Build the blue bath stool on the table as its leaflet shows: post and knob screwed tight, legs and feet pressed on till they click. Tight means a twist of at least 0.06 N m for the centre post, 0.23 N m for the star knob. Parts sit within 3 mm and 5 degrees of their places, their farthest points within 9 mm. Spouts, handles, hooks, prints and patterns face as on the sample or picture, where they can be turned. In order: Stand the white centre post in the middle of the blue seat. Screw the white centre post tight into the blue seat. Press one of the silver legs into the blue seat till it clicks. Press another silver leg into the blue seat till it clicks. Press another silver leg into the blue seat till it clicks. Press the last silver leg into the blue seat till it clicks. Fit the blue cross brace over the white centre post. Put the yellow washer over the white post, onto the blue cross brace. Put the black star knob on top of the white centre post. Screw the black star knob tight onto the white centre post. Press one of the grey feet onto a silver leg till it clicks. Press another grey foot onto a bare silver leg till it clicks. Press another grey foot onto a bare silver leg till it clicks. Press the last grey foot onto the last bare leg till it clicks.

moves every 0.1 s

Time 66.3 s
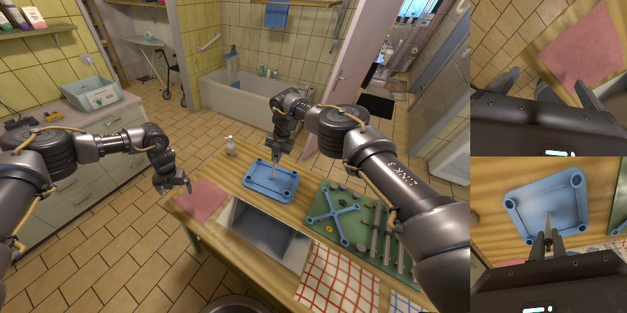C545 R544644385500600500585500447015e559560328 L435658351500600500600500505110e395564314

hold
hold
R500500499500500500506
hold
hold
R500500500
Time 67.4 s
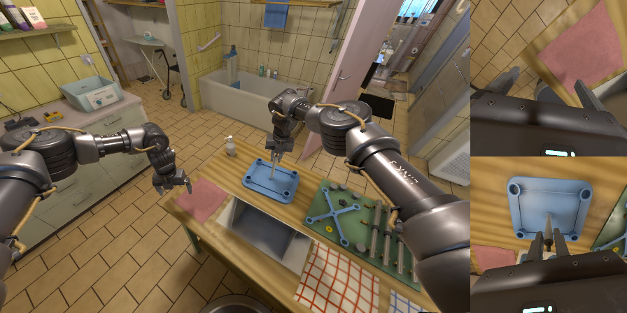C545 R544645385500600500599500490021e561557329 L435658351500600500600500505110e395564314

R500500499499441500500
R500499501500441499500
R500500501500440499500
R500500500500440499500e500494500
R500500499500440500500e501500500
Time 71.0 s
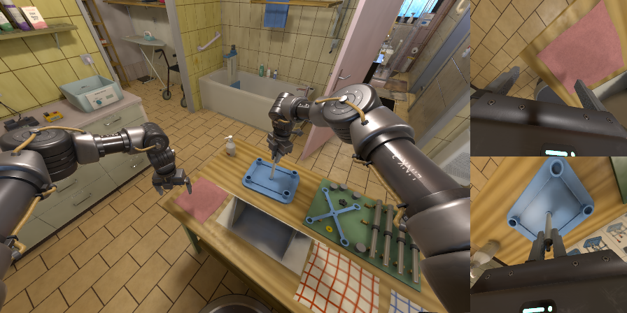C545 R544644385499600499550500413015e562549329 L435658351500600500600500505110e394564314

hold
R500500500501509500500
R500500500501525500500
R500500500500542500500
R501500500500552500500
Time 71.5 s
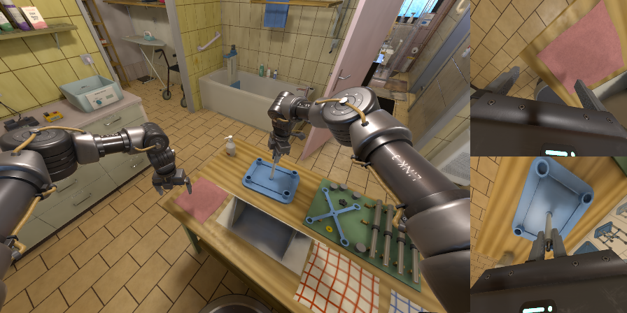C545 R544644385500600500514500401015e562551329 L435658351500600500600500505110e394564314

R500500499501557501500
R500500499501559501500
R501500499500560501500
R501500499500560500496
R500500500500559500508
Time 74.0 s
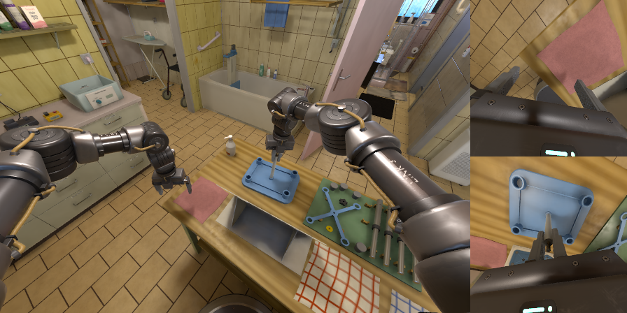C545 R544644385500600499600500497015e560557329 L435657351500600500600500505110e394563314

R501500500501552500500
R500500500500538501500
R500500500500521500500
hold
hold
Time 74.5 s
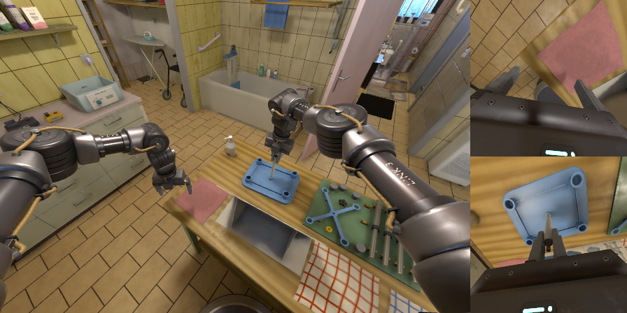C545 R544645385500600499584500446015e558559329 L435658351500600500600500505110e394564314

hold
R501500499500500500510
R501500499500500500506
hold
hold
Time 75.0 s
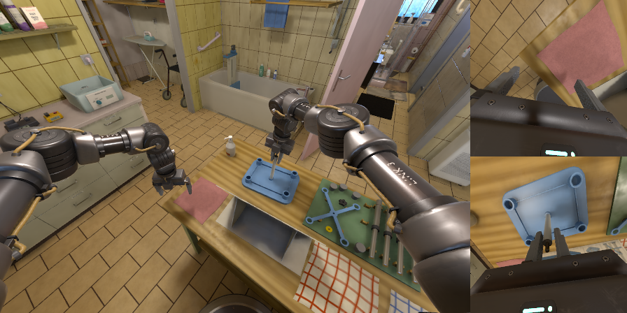C545 R544645385500600500584500446021e559559329 L435658351500600500600500505110e394564314

R499499500500491500500
R499499501500475500500
R500500501500458500500
R500500500500447500500
R500500500500443500500
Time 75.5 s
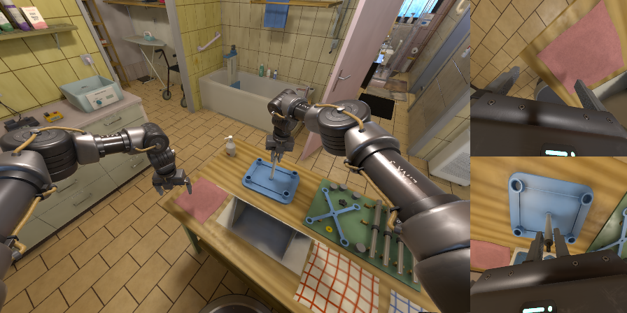C545 R544645385500600500599500490021e560558329 L435658351500600500600500505110e395564314

R500499500500440500500
R500499500500440500500
R500500499500440500500
R500500499500440499500e501496499
R500500500500440499500
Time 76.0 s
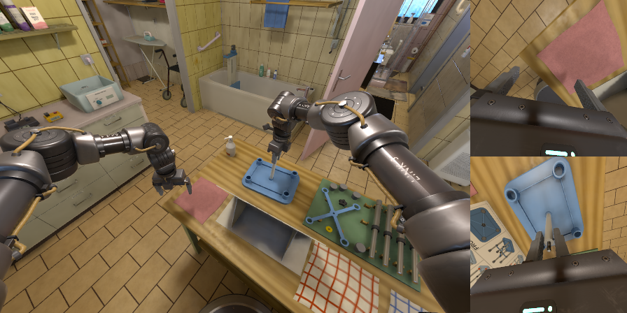C545 R544645385500600499562501578021e562553329 L435658351500600500600500505110e395564314

R500500500500441499500e499500501
R500500500500440500500e501501500
R500500500500440500500
R501500500500439499500e500501500
R501499500500440499500
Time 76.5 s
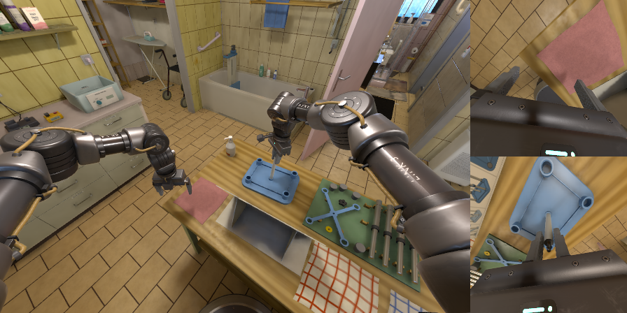C545 R544645385500600500459500591021e561553329 L435659351500600500600500505110e394564314

R499500499499440499500e498501499
R500500500500440499500e501501500
R499500500500440500500
R500499501500441500500e502498499
R501500499499439499500e499501499
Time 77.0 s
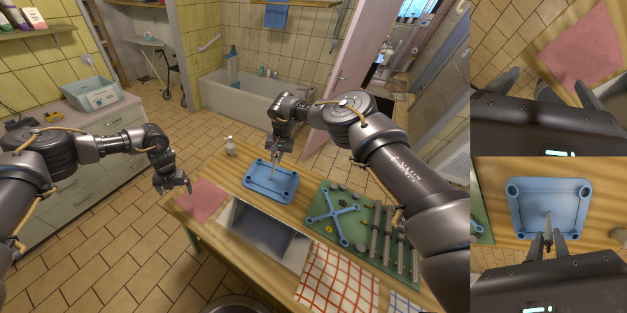C545 R544645385500600500401500515021e562552329 L435658351500600500600500505110e394564314

R500500500500440499500e501501500
R500500500500439500500e503500500
R500499500500440500500e503500500
R501500500500440500500
R500500500500440499500e500500500
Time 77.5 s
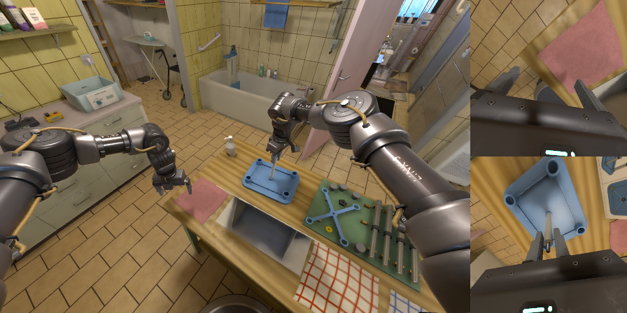C545 R544645385500600501434500425021e562553329 L435658351500600500600500505110e394564314

R500500500500441499500
R499500500499440499500e499501500
R500499500499440500500e499500500 Le501500500
R500499499499443500500
R500498500500448500500
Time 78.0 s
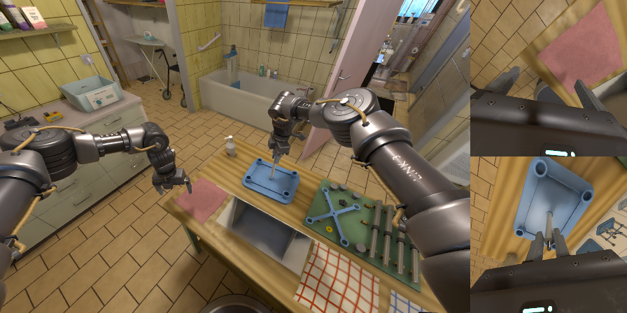C545 R544645385499600500525500403021e562552329 L435658351500600500600500505110e394564314

R500502499500462499500
R500500500500479500500
hold
hold
R500499500500501500497
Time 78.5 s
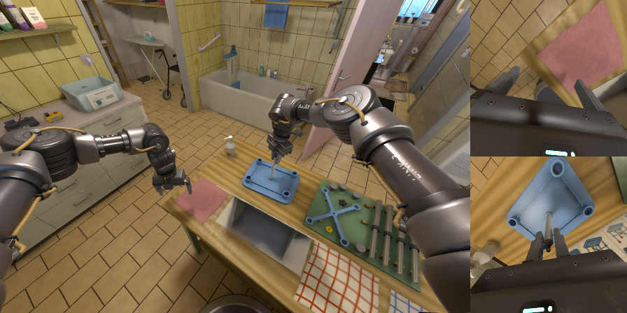C545 R544645385499600500550500413021e562550329 L435658351500600500600500505110e395564314

hold
R500500500
R500500500500500500497
hold
R500500500500500500497
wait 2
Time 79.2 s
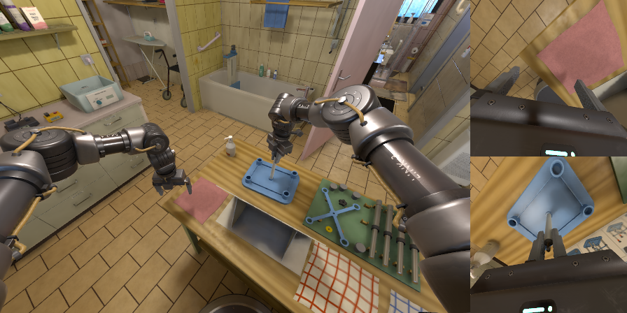C545 R544645385499600499549500413015e562550329 L435658351500600500600500505110e394564314

R500500500501509500496
R500500500501526500508
R500500500500542500500
R500500500500554500500
R500500500501559501500
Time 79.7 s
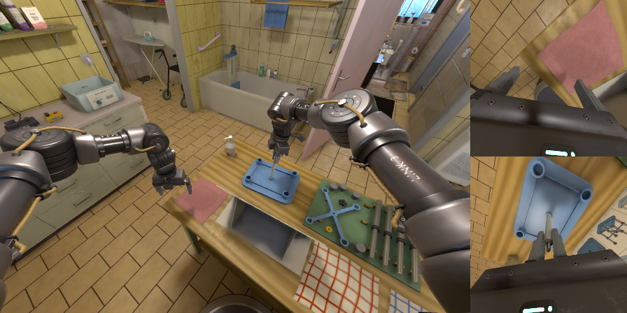C545 R544645385500600500504500400015e561553329 L435658351500600500600500505110e394564314

R500500500501561501500
R501500499501562501500
R501500499500561500500
R501500499500562500500e496508500
R500500499500561500500
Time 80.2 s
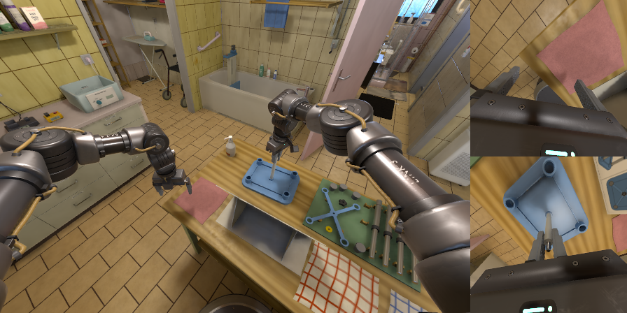C545 R544645385500600500417500445015e561558329 L435658351500600500600500505110e394564314

R500500499500562500500e498501500
R500500500500562500500e498498500
R500500500501562500500
R500500500501562500500e500501500
R500500500500563500508e497498500
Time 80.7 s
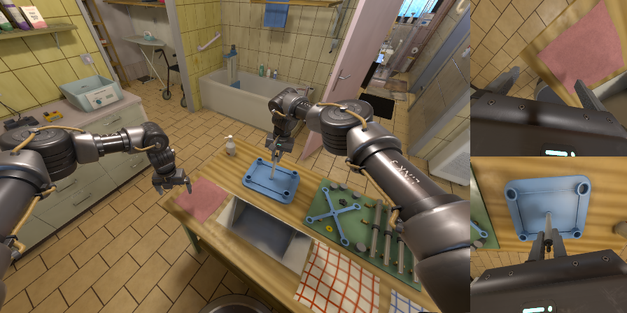C545 R544644385500600500410500543016e561558329 L435658351500600500600500505110e394564314

R500500500500562500500
R499500499500560500500e497501500
R500500500500554500500e498499500
R500500500500540500500
R500500500500521500500
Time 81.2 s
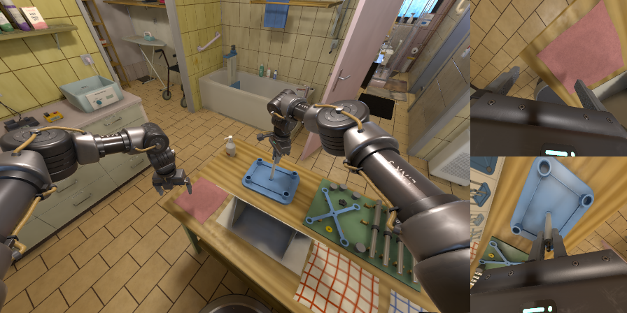C545 R544645385500600499473501596016e559558329 L435658351500600500600500505110e394564314

hold
hold
hold
R499501500500507500492
R499501500500514500500e502498500
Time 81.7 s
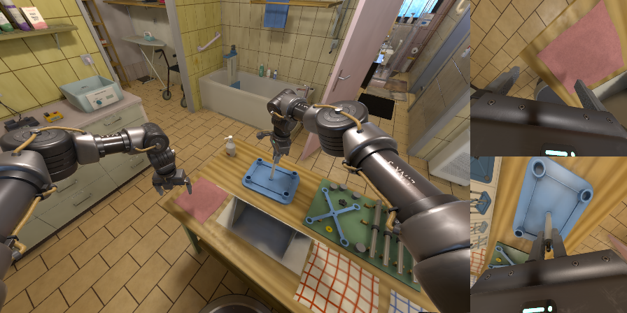C545 R544645385501600499487501599015e559558329 L435658351500600500600500505110e394564314

R499501500500519500500
R500501500500519500500
R501501500500514500500
hold
hold
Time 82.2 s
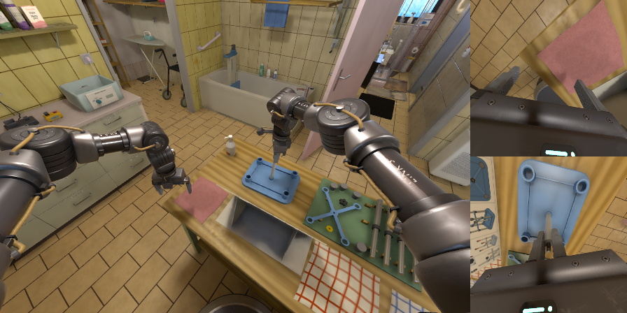C545 R544644385500600499509501600014e559557329 L435657351500600500600500505110e394563314

hold
R501501500500501500513
hold
hold
R500501500
hold
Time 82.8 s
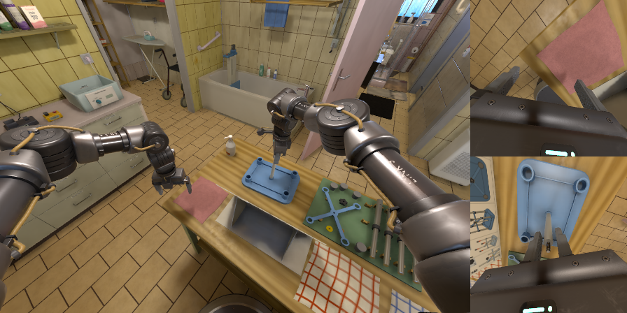C545 R544644385500600499510501599027e559557329 L435657351500600500600500505110e394563314

hold
R500492500
R500479500
R507468499501499500500e520472501
R519464497501498500500e533467499
R535470491501494498500e548472497
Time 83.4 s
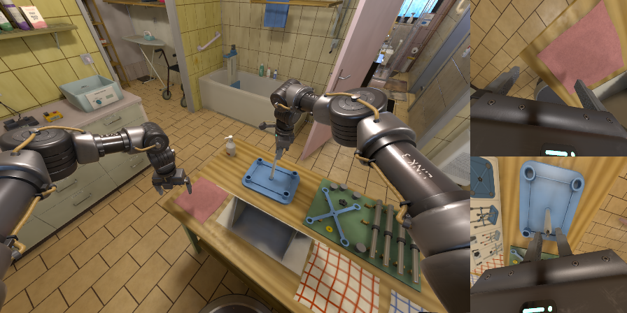C545 R546637385501600500510500600027e566549329 L435658351500600500600500505110e395564314

R548482483501489496500e558480492
R554493477502484494500
R554504470503482493500
R550508467503482492500
R547512464503482492500
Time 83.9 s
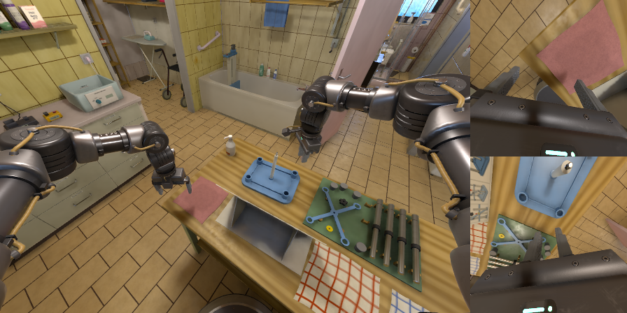C545 R571631373510599506485496599027e596542322 L435657351500600500600500505110e394563314

R545515463503481492500
R544518461503481492500
R544518460503481492500e545502473
R542517460503482493500e544502470
R541517459503482493503
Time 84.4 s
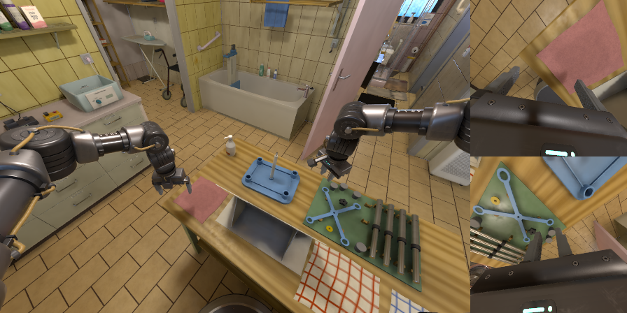C545 R590638357518597515457494590027e619543310 L435657351500600500600500505110e394563314

R540517458503482492500
R539517457503481492500
R538517457503482492500
R537517456503482492500e542522451
R536518455503482493500e541525441
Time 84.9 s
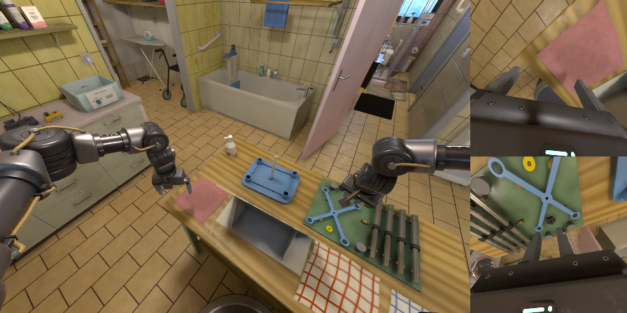C545 R609647336524593527431497572030e639549291 L435657351500600500600500505110e394564314

R537518455503485494500e538525433
R536520455502490496500
R535521458501494497500
R533524464
R528526474
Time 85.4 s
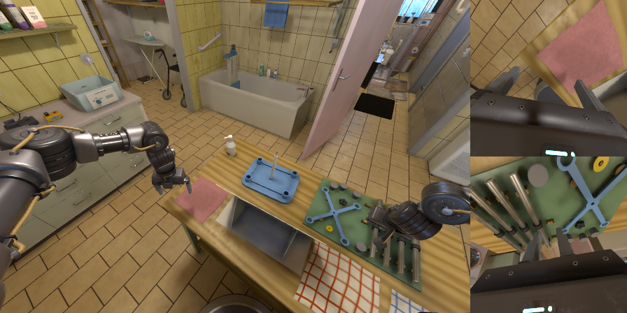C545 R627657314525590535418501558030e653558261 L435657351500600500600500505110e394563314

R521526487
R512520496
R505511500
hold
hold
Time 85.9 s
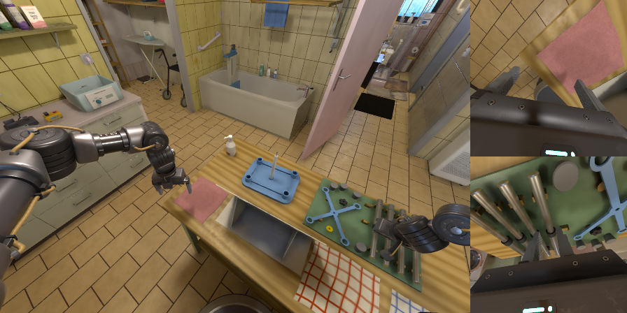C545 R633665311525590535418500558030e654559256 L435657351500600500600500505110e394563314

hold
hold
hold
R499499501
hold
hold
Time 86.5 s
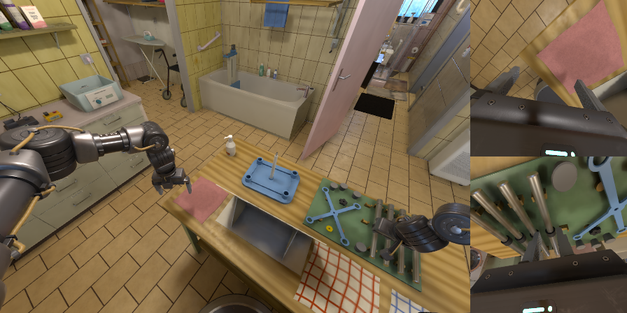C545 R633665311525590535418500558030e655559256 L435657351500600500600500505110e394563314

hold
R501508503
R503516506
R505520507499500500500
R505518506
R504516505
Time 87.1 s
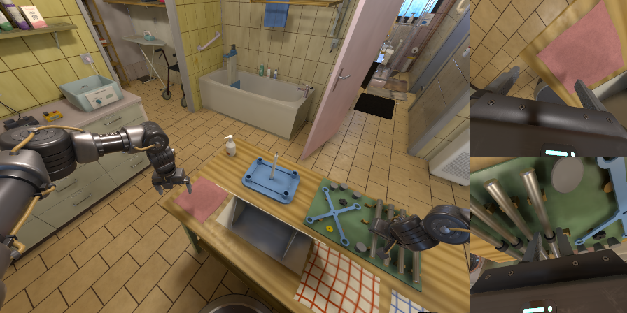C545 R634671313525590534418501558030e653562261 L435657351500600500600500505110e394563314

R503514505
R504513505
R503512505e498508504
R502508503
hold
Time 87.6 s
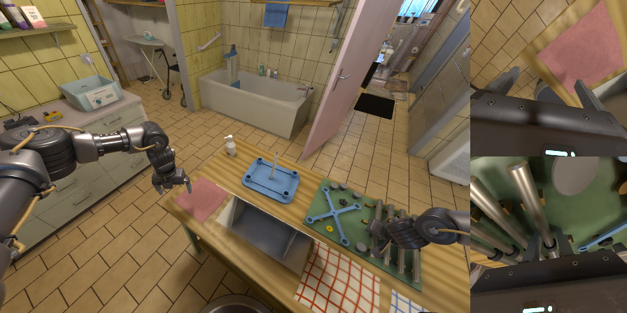C545 R636678315525591534418501558030e652565264 L435657351500600500600500505110e394563314

hold
R499499500500501501470
hold
R500500500500500500500
hold
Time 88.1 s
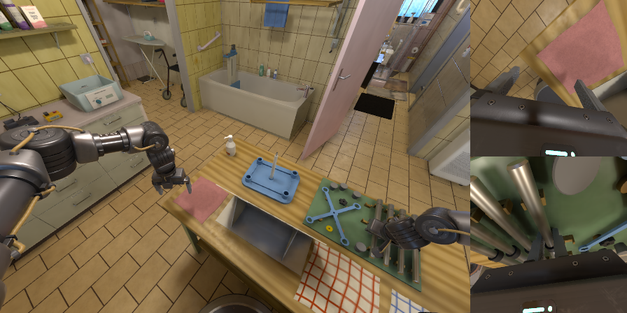C545 R636678316525591534419500558016e652565264 L435657351500600500600500505110e394563314

hold
hold
R499498500
R499489500
R498477501
R491466505500502502500
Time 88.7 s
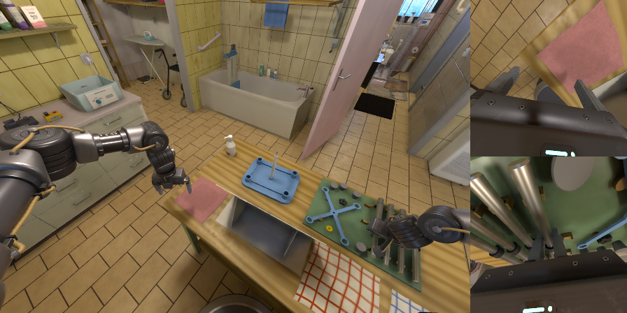C545 R636674315525591534418500558016e652563262 L435657351500600500600500505110e394563314

R481461511500503504500
R472463518499506509500
R467466524497509513500
R465470528496511516500
R465472529496512517500
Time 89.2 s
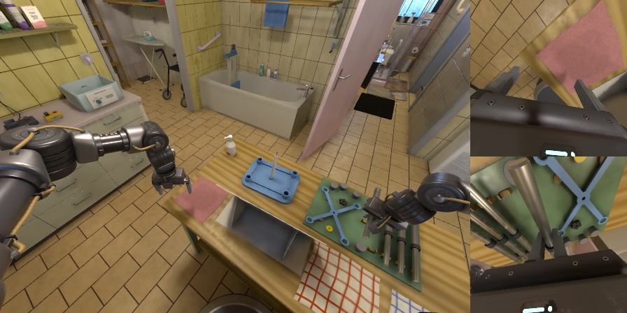C545 R625658323515594530425491565016e652558266 L435657351500600500600500505110e394563314

R465474529497512517500
R465474530497512517500e491489524
R464475531497512517500
R464475532497512517500
R464476531497512518500
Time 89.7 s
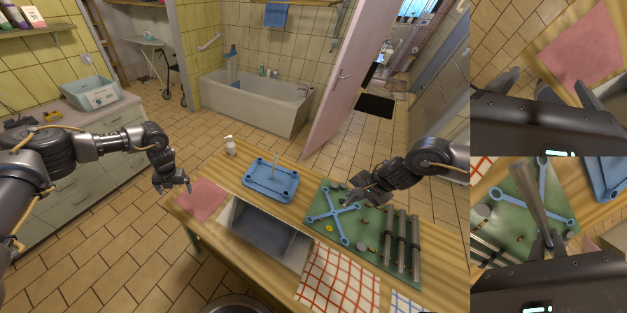C545 R607645339491597523447476581016e647554278 L435657351500600500600500505110e394563314

R465477531497512518500
R465478531497512517500
R464478533497512517500
R463479533497511517500
R463480533497511517500
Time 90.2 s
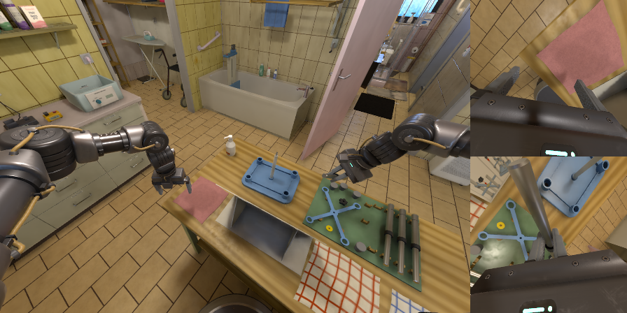C545 R589634354467592521472469591016e641553288 L435657351500600500600500505110e394563314

R464481533497512517500
R464481534497512517500
R464482534497512517500
R463483534497512517500e484505520
R463484535497512517500
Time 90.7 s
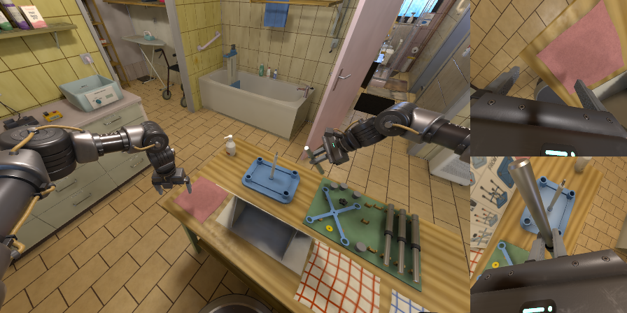C545 R574626369449583524497471596016e633556297 L435657351500600500600500505110e394563314

R463485535497512517500
R463486536498512517500
R463488536498512517500
R463489536497512517500
R463490537497513517500
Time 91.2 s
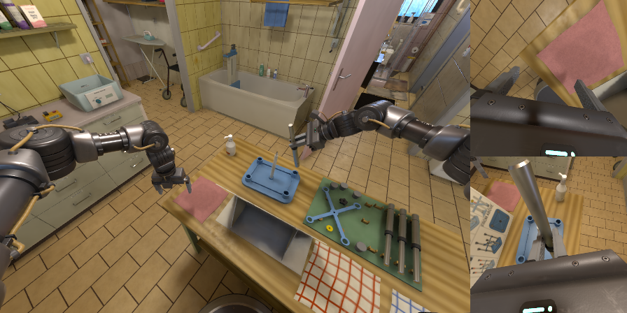C545 R554619388432566532526480595016e623562307 L435656351500600500600500505110e394563314

R463491537497513517500
R463492536497512517500
R464494536497511516500
R465496535498511515500
R468502533498509512500
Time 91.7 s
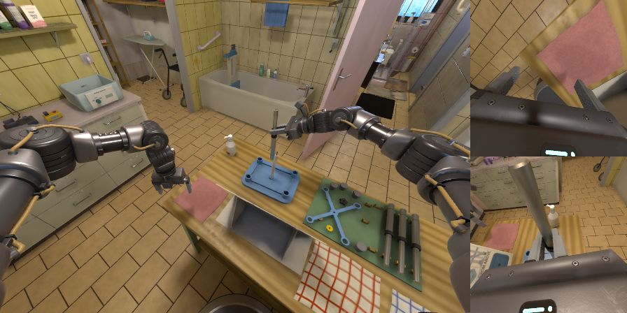C545 R536616406423548543547496588016e608571315 L435656351500600500600500505110e394563314

R473508528499506508500
R481515519
R490519509500502501500
R497514503
R500505500
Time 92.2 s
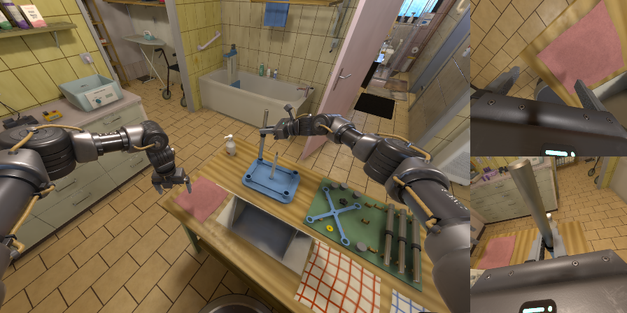C545 R528622414423543547552501585016e595577319 L435656351500600500600500505110e394563314

hold
R500500499
hold
R501502500
R501505500
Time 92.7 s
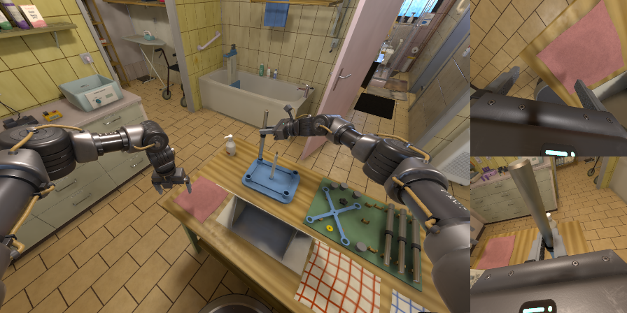C545 R528623414423543547552500585016e595577319 L435656351500600500600500505110e394563314

R501510500
R500513500
R500516500
R500518500
R501519500
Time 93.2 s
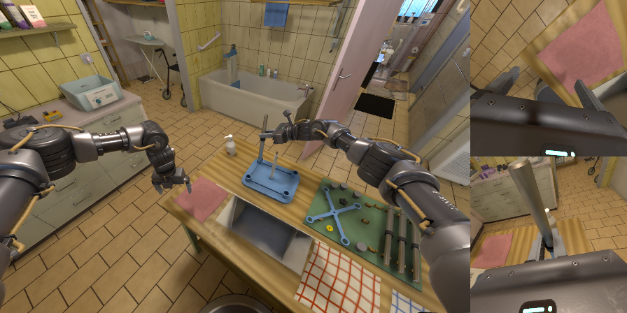C545 R529629414423543547552500585016e592580320 L435656351500600500600500505110e394563314

R500517501
R499513501
R500514501
R500516501
R500518501
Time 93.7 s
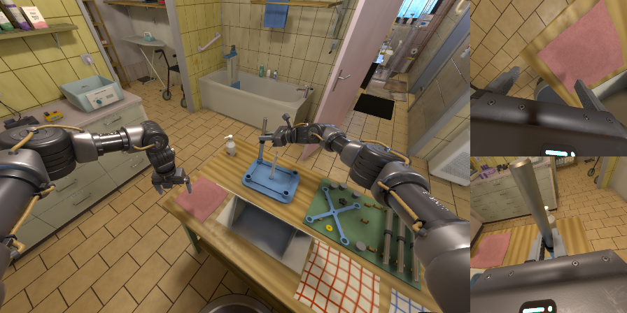C545 R529632416422542547552500585016e589582322 L435656352500600500600500505110e394563315

R500519501
hold
hold
hold
R500512501
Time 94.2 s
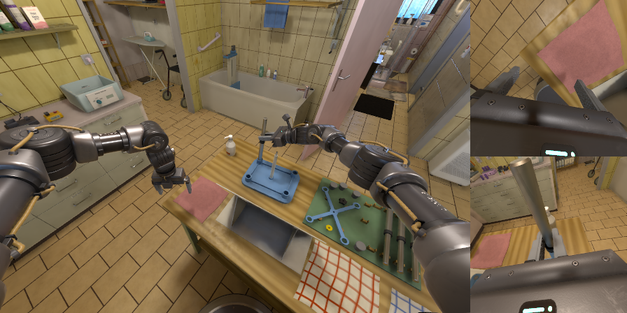C545 R528632416422541548552500585016e588583322 L435656352500600500600500505110e394563315

R501506500
R501500499
R501495498
R501494498
hold
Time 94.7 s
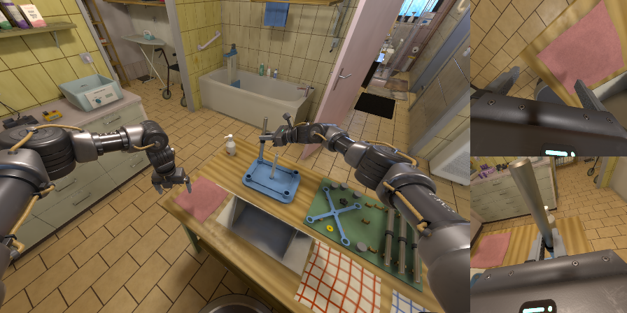C545 R529631414423542548552500585016e592582319 L435656351500600500600500505110e394563314

hold
hold
hold
R500498500
R500500499
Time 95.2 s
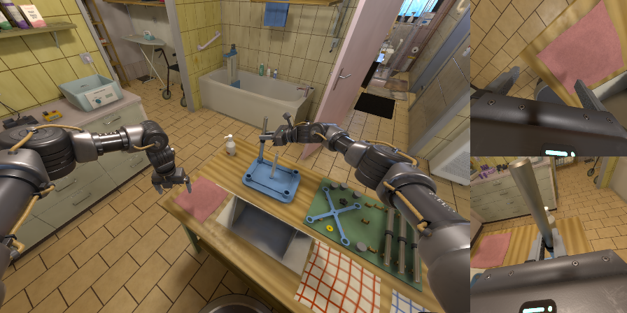C545 R529631414423542548552500585016e592582319 L435656351500600500600500505110e394563314

R500503499
R500505499499500499520
hold
hold
R500501499
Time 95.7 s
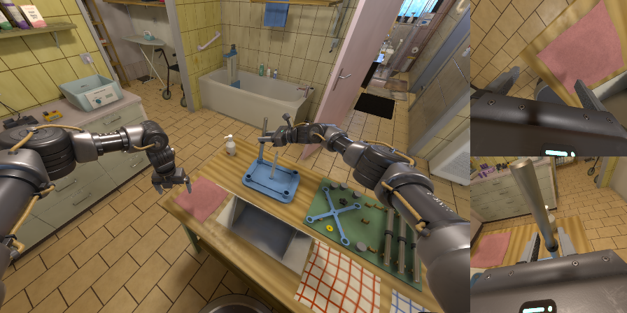C545 R529632414423542547552500585036e591582320 L435656351500600500600500505110e394563314

hold
hold
R506498496
R515492490e525494492
R528489482500499499500
R538489473500497498500
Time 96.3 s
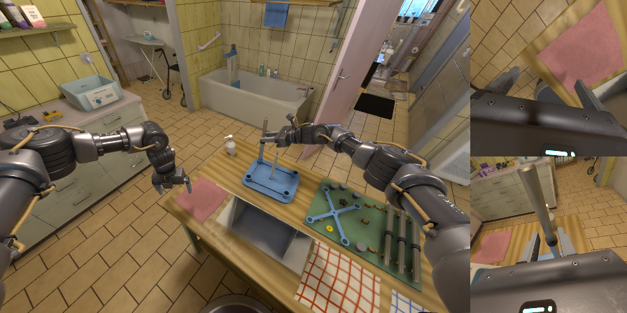C545 R534631411423543547552500585036e599581317 L435657351500600500600500505110e394563314

R544495467501493495500
R545501464502489491500
R544506464503486488500
R542508464503484487500
R543510464502483486500
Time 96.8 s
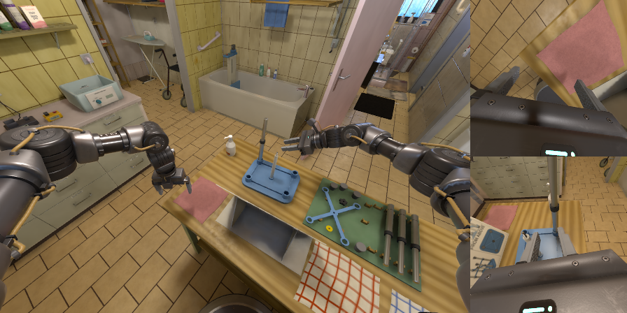C545 R552631396423552538539491592036e618574308 L435657351500600500600500505110e394563314

R543510464502484486500
R543511464502484486500
R542512464502484486500
R543512464503484485500
R542512464503484486500
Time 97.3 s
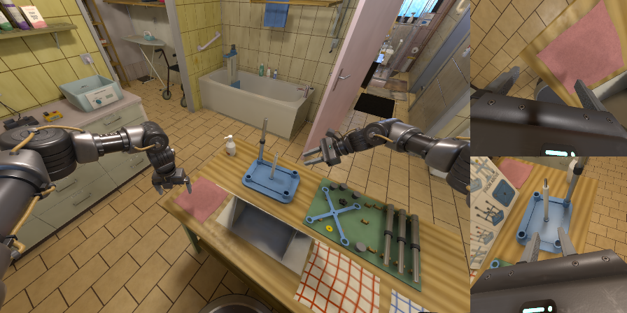C545 R575637377430569519507480598036e627564302 L435657351500600500600500505110e394563314

R542512463502484486500
R542512462502484486500e514479490
R541511463502484486500
R541511462502485486500
R541511461502485486500
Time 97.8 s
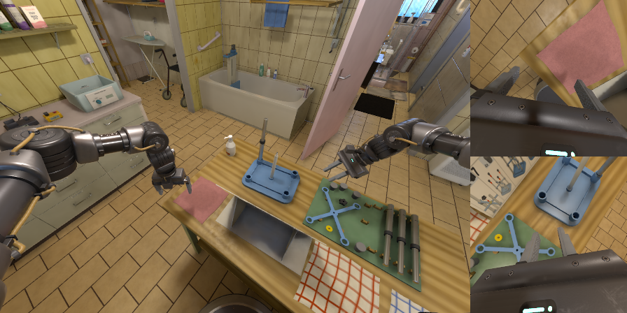C545 R593642361443582507480478595036e634556296 L435657351500600500600500505110e394563314

R541511461503484486500
R541511462503484486494
R540511462502485486500
R539510461502485486500
R539510460502485486500e516497475
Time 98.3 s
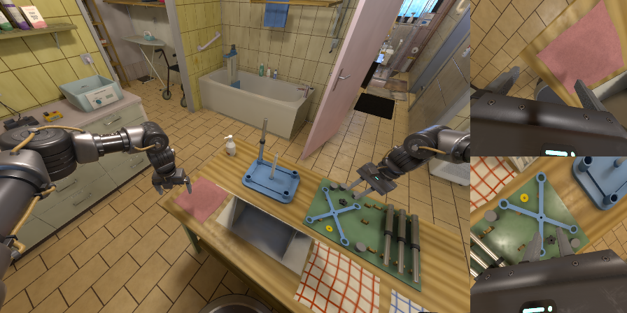C545 R615648341464593499449482584030e642551286 L435657351500600500600500505110e394563314

R539510460502485486500e517500473
R538511460502484486500e516505471
R538513461503484486500e516506468
R538514461503484486500
R537516462502486487500
